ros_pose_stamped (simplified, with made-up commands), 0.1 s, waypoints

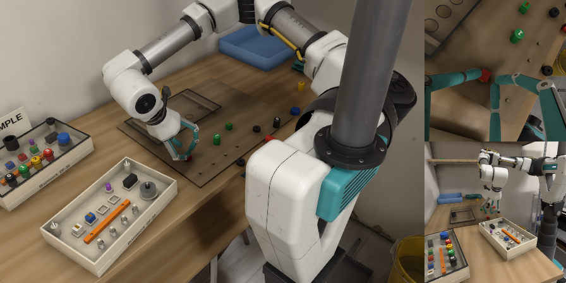R 440 -112 63, 6 -51 -86, -99 -12 0, 17, tips 0 -31 199, 6 3 199, -6 3 199. Base. Camera -127 376 711, 54 -55 -64, -71 -70 0
pose: {position: {x: 0.4400, y: -0.1121, z: 0.0635}, orientation: {x: 0.720, y: -0.641, z: 0.199, w: 0.175}}
gripper: {position: 0.0169}
thumb: {thumb_x: 0.0000, thumb_y: -0.0310, thumb_z: 0.1993}
index: {index_x: 0.0063, index_y: 0.0030, index_z: 0.1994}
middle: {middle_x: -0.0057, middle_y: 0.0032, middle_z: 0.1994}
base: {forward: 0.0000, left: 0.0000, turn_left: 0.000}

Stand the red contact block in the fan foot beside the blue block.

pose: {position: {x: 0.4401, y: -0.1122, z: 0.0661}, orientation: {x: 0.721, y: -0.642, z: 0.197, w: 0.173}}
gripper: {position: 0.0166}
index: {index_x: 0.0059, index_y: 0.0023, index_z: 0.1995}
middle: {middle_x: -0.0052, middle_y: 0.0033, middle_z: 0.1993}
base: {forward: -0.0001, left: 0.0004, turn_left: 0.000}
